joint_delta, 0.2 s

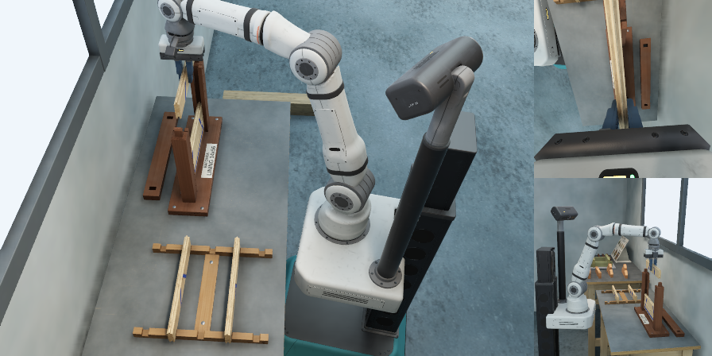R joints 16 15 77 0 88 65, 552 -137 358, 0 0 -100, 99 17 0, 13. Torso joints 368. Base. Camera 109 902 1242, 13 -63 -76, -98 -21 1

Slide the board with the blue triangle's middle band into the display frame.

R500499532500469500488 B500500500
